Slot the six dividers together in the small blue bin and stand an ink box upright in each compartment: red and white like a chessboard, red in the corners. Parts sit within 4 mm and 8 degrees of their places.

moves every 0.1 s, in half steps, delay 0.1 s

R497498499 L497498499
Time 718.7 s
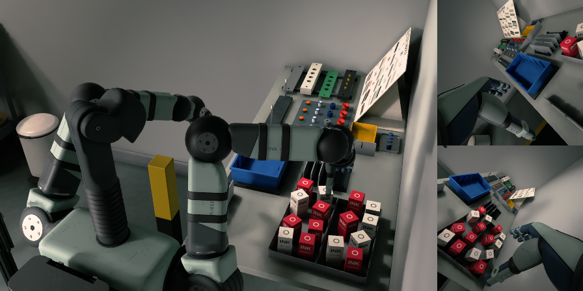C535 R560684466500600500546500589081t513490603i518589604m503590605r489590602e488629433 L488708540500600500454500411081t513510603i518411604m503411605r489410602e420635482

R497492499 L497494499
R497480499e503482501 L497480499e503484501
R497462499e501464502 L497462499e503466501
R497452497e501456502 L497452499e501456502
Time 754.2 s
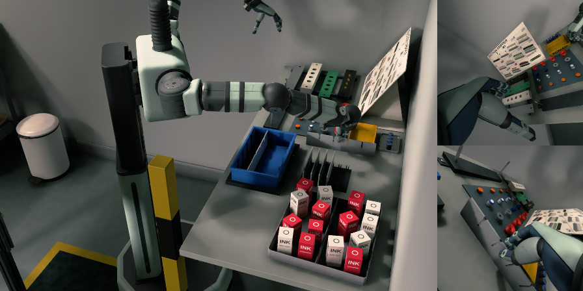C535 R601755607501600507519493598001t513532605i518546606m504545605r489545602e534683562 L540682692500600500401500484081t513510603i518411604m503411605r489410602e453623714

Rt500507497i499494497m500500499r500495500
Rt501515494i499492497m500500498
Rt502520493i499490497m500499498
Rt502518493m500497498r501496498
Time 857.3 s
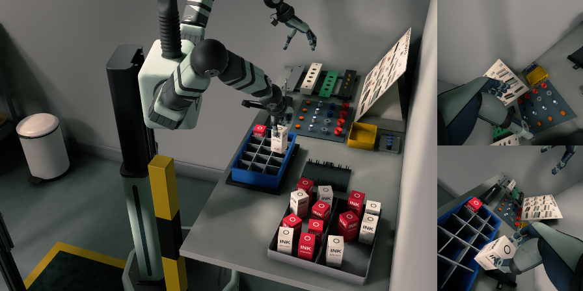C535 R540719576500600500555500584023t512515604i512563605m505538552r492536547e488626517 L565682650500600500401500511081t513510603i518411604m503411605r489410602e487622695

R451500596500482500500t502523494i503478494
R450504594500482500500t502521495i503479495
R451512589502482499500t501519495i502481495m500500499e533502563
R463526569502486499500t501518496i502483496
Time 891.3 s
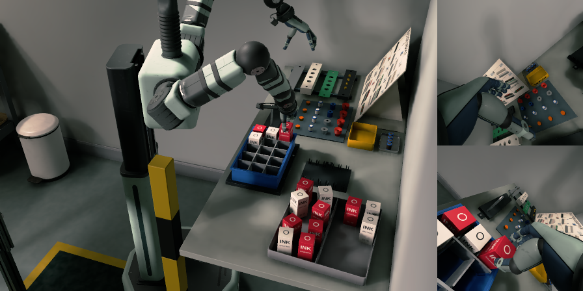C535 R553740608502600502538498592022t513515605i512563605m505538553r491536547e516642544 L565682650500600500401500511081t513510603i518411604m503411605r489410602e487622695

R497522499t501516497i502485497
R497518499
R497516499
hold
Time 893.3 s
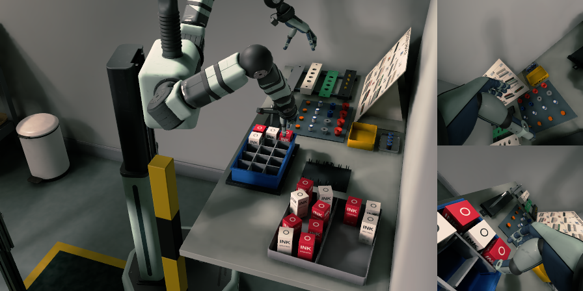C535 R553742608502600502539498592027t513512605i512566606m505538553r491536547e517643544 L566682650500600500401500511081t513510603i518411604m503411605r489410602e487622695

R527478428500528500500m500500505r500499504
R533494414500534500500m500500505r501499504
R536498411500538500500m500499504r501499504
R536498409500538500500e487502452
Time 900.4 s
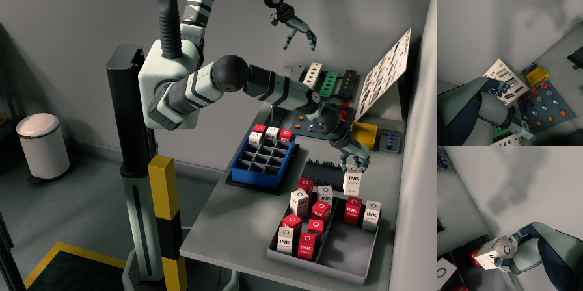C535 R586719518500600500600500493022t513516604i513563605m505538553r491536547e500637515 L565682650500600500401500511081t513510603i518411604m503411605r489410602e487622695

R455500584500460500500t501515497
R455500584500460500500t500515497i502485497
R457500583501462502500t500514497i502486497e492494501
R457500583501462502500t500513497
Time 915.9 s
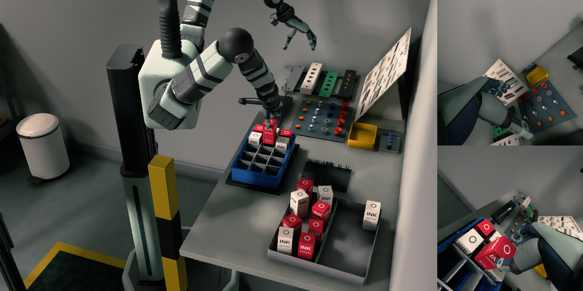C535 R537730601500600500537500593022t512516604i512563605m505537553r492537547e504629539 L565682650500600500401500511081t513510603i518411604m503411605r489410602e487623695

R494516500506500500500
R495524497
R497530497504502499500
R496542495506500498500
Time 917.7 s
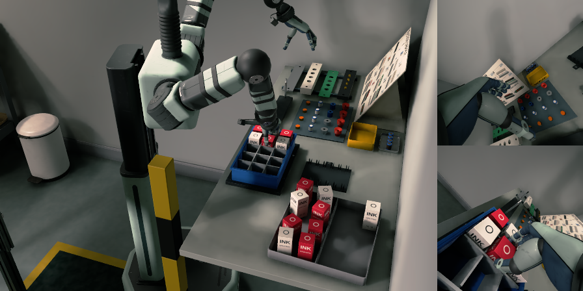C535 R536747601501600507537493593024t512514605i512565606m505537553r492537547e516643537 L565682650500600500401500511081t513510603i518411604m503411605r489410602e487623695

Rt500498500i500502500
hold
Rt500499500
hold
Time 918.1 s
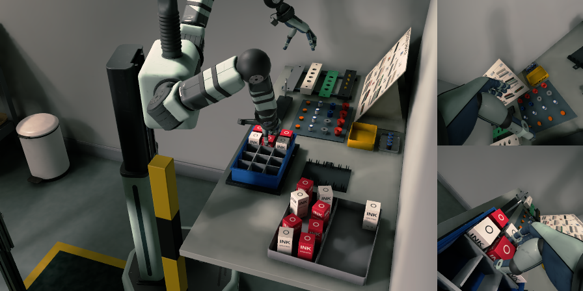C535 R536747601501600507537493593027t512512605i512566606m505537553r492537547e516643536 L565682650500600500401500511081t513510603i518411604m503411605r489410602e487623695

R497488499
R499468498
R503454491
R507450475500502500500m500499502r500499502
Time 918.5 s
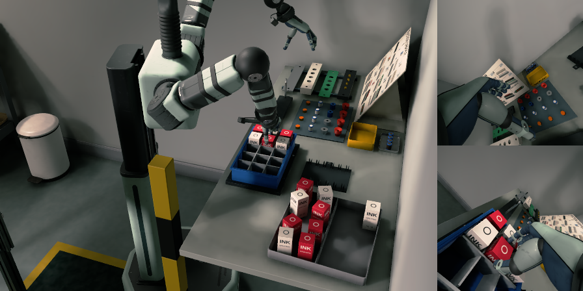C535 R536746601501600507537493593027t512512605i512567606m505537553r492537547e514641536 L566682650500600500401499511081t513510603i518411604m503411605r489410602e487623695

R515462449498506501500i500499500m500500505r500498505
R524480425498508501500i501499500m500499507r500498506
R531494408498508501500m500499506r500498506
R534498403498508501500m500500505r500499504
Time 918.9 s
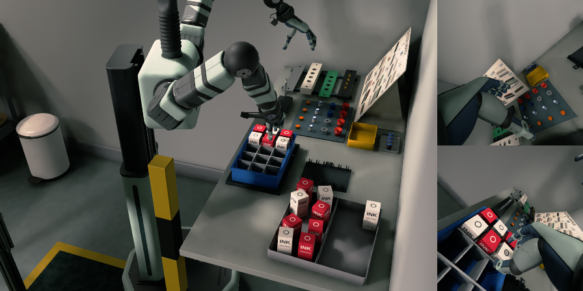C535 R540737591501600506541494591027t512512605i512566606m505537557r492535551e507635528 L565682650500600500401500511081t513510603i518411604m503411605r489410602e487623695

R532498404498510501500
R530498404498510501500t501501500r500500502
R530498404498508501500r500500501
R532498404496508501500
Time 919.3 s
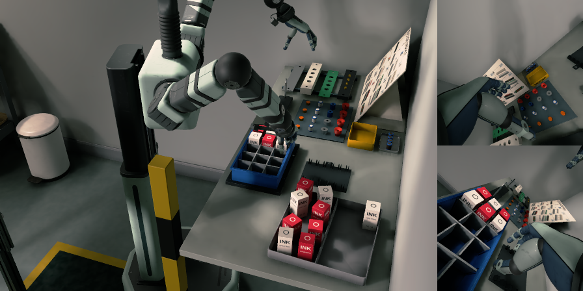C535 R547737570501600505547495588027t512512605i513566606m505537562r492534555e501636516 L565682650500600500401500511081t513510603i518411604m503411605r489410602e487623695

R532498404496510501500
R532498404498510501500e481518462
R532498404498510501500e486520464
R532500404497510499500e491520473
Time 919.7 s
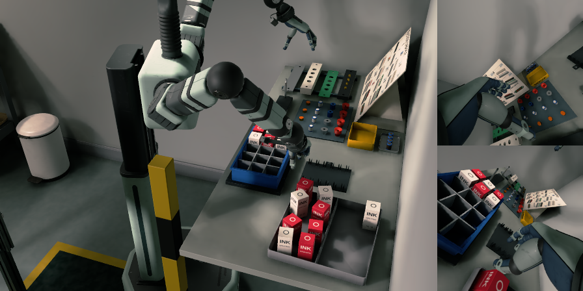C535 R553736551500600503552497585026t513513605i513566606m505537562r492534555e496639508 L565682650500600500401500511081t513510603i518411604m503411605r489410602e487623695

R533498405497508499500e495520478
R533498405496508501500e498524480
R532500410496510501500e502526480
R529502413498510501500e507528483
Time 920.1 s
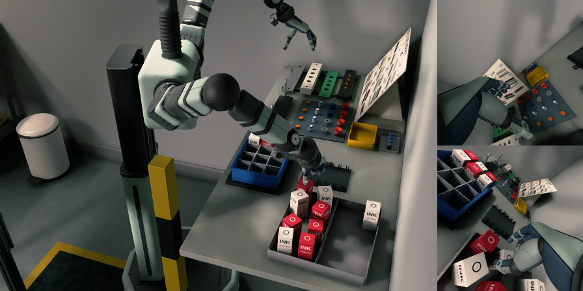C535 R561736527500600501558499582026t513513605i513566606m505537562r492534555e494643502 L565682650500600500401500511081t513510603i518411604m503411605r489410602e487623695

R522508430
R513520456498504501500
R506520479
R503510495499502498500
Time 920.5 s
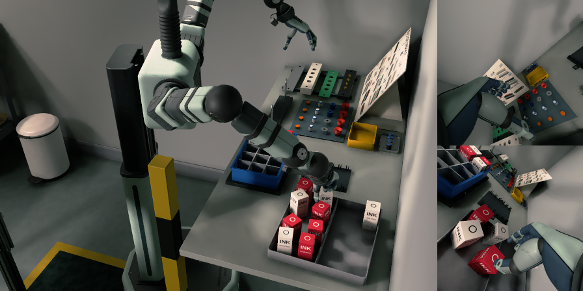C535 R566739512499600500562500579026t513513605i513566606m505537562r492534555e495649499 L565682650500600500401500511081t513510603i518411604m503411605r489410602e487622695

hold
hold
R496498501
R496506499t500497500i500503500
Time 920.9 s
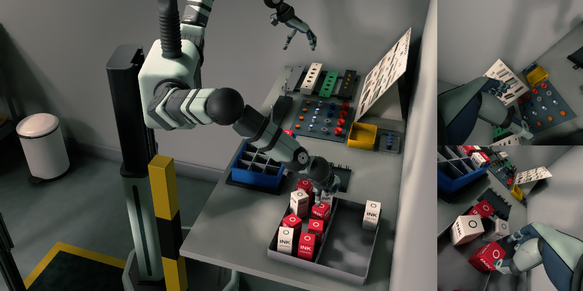C535 R566741511500600500562500578026t513513605i513566606m505537562r492534555e496650499 L565682650500600500401500511081t513510603i518411604m503411605r489410602e487622695

R494522496
R494532494
R497534497
R498526501
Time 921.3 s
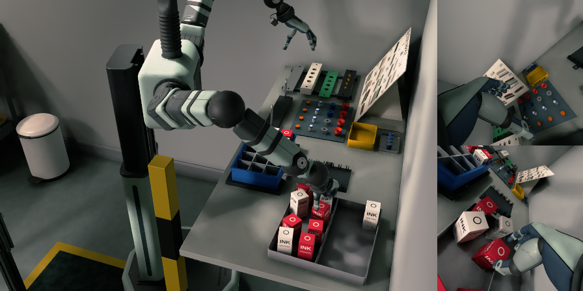C535 R566745510500600500563500578030t513510605i513569606m505537562r492534555e497653498 L565682650500600500401500511081t513510603i518411604m503411605r489410602e487622695

hold
hold
hold
hold
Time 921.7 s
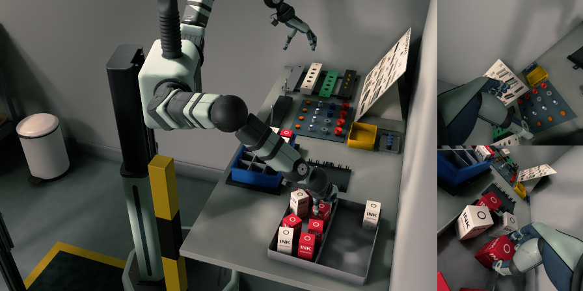C535 R566748510500600500562500578030t513510605i513569606m505537562r492534555e498655498 L565682650500600500401500511081t513510603i518411604m503411605r489410602e487622695

hold
R499500503
R497498505
hold
hold
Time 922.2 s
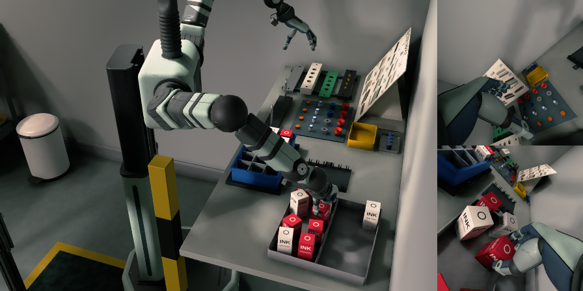C535 R566748510500600500562500578030t513510605i513569606m505537562r492534555e498655498 L565682650500600500401500511081t513510603i518411604m503411605r489410602e487622695

hold
Rt500504500i500497500
Rt500506500i500495500
hold
Rt500505500i500495500
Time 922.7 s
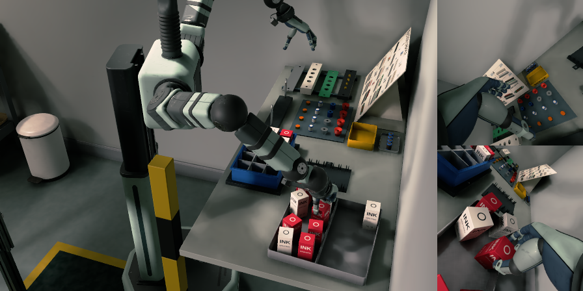C535 R565748511500600500562500578028t513511605i513568606m505537562r492534555e498655498 L565682650500600500401500511081t513510603i518411604m503411605r489410602e487622695

Rt500507499i500492499
Rt502523494i503477494m500500498r500500498
Rt503537486i505464485m500500497
Rt503535487i505466486r500500497
Rt503532489i504468488m500500497
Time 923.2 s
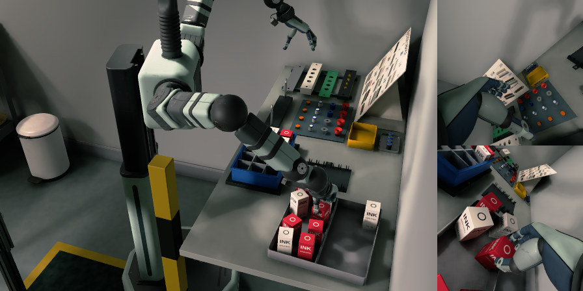C535 R565748510500600500562500578021t513517604i513563605m505537560r492534554e498655498 L565682650500600500401500511081t513510603i518411604m503411605r489410602e487622695

Rt503528491i503472490m500500497r500500498
Rt503522494i503477494r500500498
Rt502517496i503483496m500500497r500500498
Rt501512498i500487498r500500498
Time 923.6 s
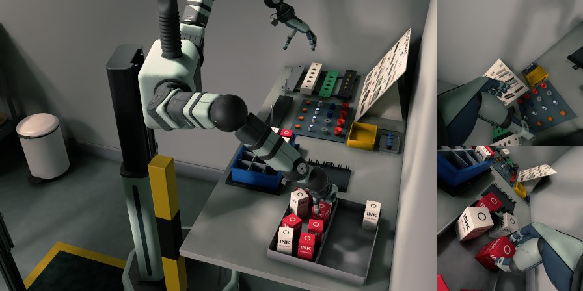C535 R565748511500600500562500578021t512517605i514563605m505537557r492534552e498655498 L565682650500600500401500511081t513510603i518411604m503411605r489410602e487622695

Rt501509498i500490498m500500498r500500498
R498486501t501507499i501492499m500501498r500501498
R498464501i501493499
R499436503t500510498i501490498
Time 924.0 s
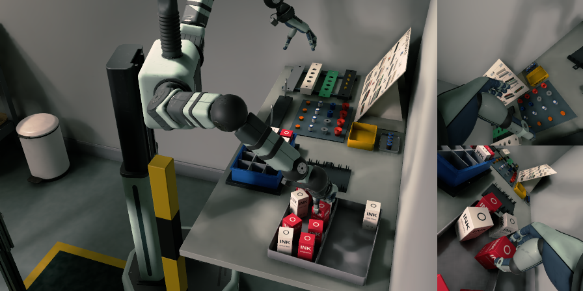C535 R565747510500600500562500578022t513515604i512563605m505537554r492534549e498654498 L565682650500600500401500511081t513510603i518411604m503411605r489410602e487622695

R497412503t501516497i502485497r500501499
R495398504500498500500t501519496i502482496
R494394506500496500500t501521495i502480495
R488414521498488501500i502480495r500501499
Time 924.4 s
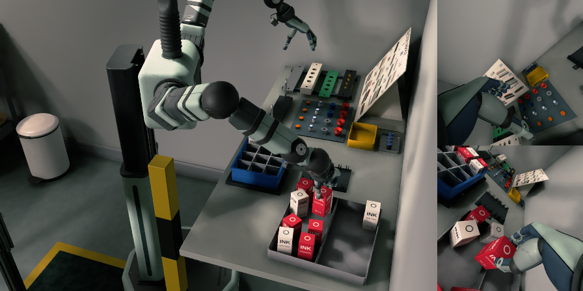C535 R565731511500600500562500578022t513516604i513563605m505538553r492535548e492645499 L565682650500600500401500511081t513510603i518411604m503411605r489410602e487622695

R476450541498474501500t501520495m500500499
R467480555500464500500t501519496i503482496
R466494559500462500500t501518496i503483496
R465498562501462502500t501517496
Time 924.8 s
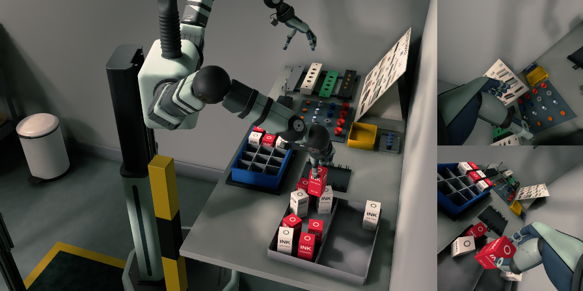C535 R561718518500600500548500588022t513516604i512563605m505538553r492536547e488637503 L565682650500600500401500511081t513510603i518411604m503411605r489410602e487622695

R465498560501462502500t501516497i502484497
R465498560500462500500e509492516
R465500560500462500500
R465500560500462500500
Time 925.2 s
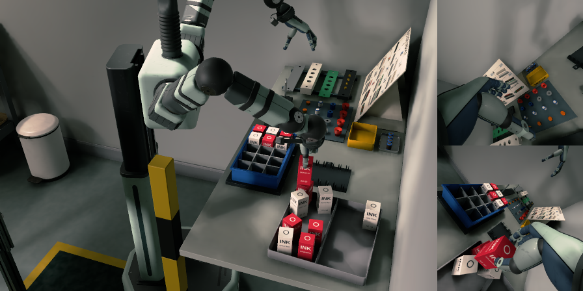C535 R555718529500600500525500597022t513516605i513563605m505538553r492536547e490634507 L565682650500600500401500511081t513510603i518411604m503411605r489410602e487622695

R465500560500462500500t501515497i501485497
R465500560500462500500t501514497i501486497
R465500560501462502500t501513497i501487497
R466500557501464502500
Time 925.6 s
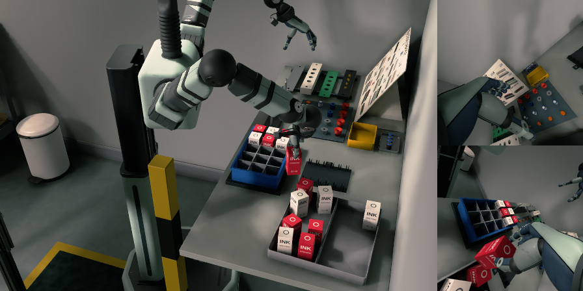C535 R548719544500600499493501600022t513516605i513563605m505538553r492536547e493631513 L565682650500600500401500511081t513510603i518411604m503411605r489410602e487622695

R466498559502464499500
R464498558502462499500t501516497i502485497
R464500558500462500500t501520496i502481496
R466500557500462500500t502521495i503480495
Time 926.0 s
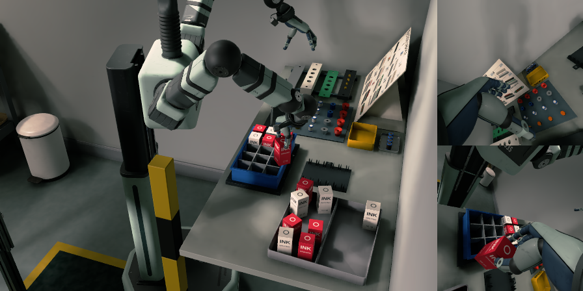C535 R541719557500600500465500594022t513516604i513563605m505538553r492536547e496629521 L565682650500600500401500511081t513510603i518411604m503411605r489410602e487622695

R466500559500462500500i502480495
R466500559501462502500t501518496i502481496
R464500558501464502500t501517496i501483496
R463500556500464500500t501516496i502484496
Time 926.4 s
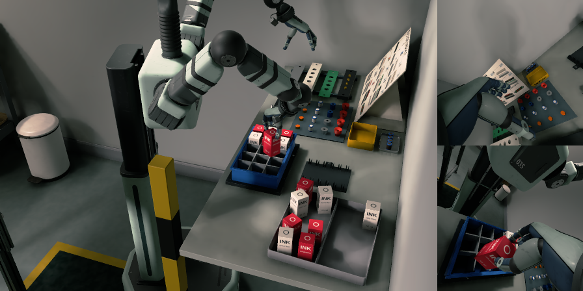C535 R534719570500600500440500580022t513516604i512563605m505538553r492536547e500627531 L565682650500600500401500511081t513510603i518411604m503411605r489410602e487622695

R463500556500462500500t501515497i502485497
R466500557500462500500t501513497i502486497
R466500557502462499500t501514497
R466504557502464499500t501515497
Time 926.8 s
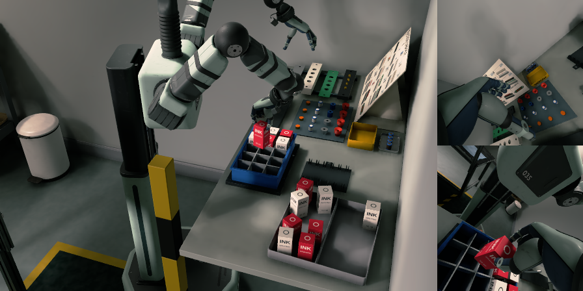C535 R527719582500600500420500560022t513516604i512563605m505538553r492536547e502626543 L565682650500600500401500511081t513510603i518411604m503411605r489410602e487622695

R467512555500464500500t501517497i502484497
R474528542500472500500t501518496i502483496
R485544519
R495544504502496499500t501517496
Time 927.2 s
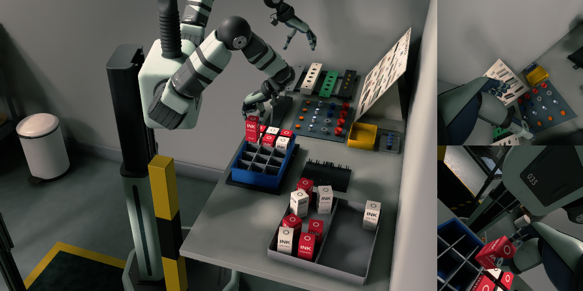C535 R521723594500600500408500538022t513516604i512563605m505538553r492536547e504628555 L565682650500600500401500511081t513510603i518411604m503411605r489410602e487622695

R497530497t501516497i502484497
R499514496
R497506497
Rt501515497i502485497
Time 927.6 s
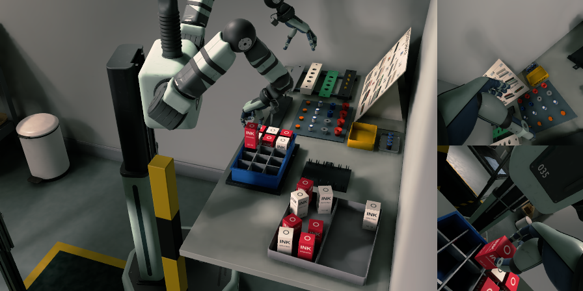C535 R521730595500600500407500537022t513516604i512563605m505538553r492536547e507631558 L566682650499600500401499511081t513510603i518411604m503411605r489410602e487622695

Rt501514497i502486497
hold
Rt501513497i501487497
Rt501514497i501486497
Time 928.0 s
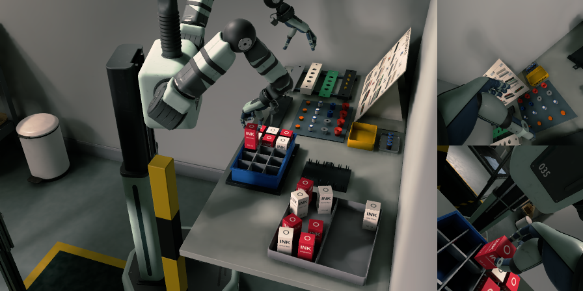C535 R521730595500600500407500537022t513516604i513563606m505538553r492536547e507631558 L565682650500600500401500511081t513510603i518411604m503411605r489410602e487622695

R497498497t501516497i501485497
R496498495t502519496i502483496
Ri502482496
hold
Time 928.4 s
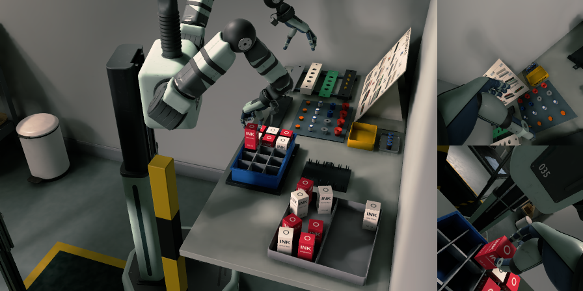C535 R521730594500600500407500537022t513516604i513563605m505538553r492536547e507631558 L565682650500600500401500511081t513510603i518411604m503411605r489410602e487622695

Rt502518496i502483496
hold
R497504499t501517496i502484496
R499508498
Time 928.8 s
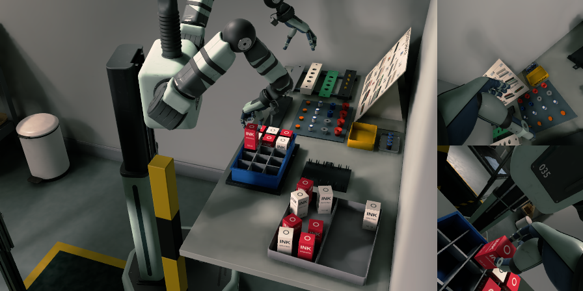C535 R521730594500600500407500537022t513516604i513563605m505538553r492536547e507631558 L565682650500600500401500511081t513510603i518411604m503411605r489410602e487622695

R499510498502498499500
R499510498t501519496i502482496
R497510499t502520495i502481495
R497510499
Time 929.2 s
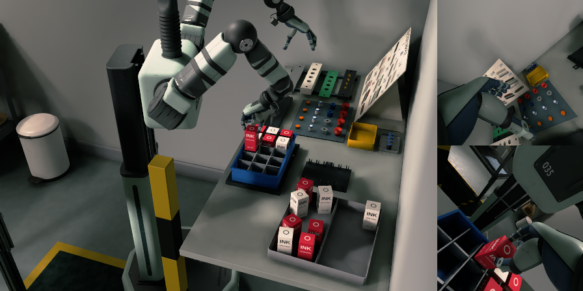C535 R521732594500600501407500536022t513516604i513563605m505538553r492536547e508632559 L565682650500600500401500511081t513510603i518411604m503411605r489410602e487622695

R497506497
hold
hold
R497502499t501519496
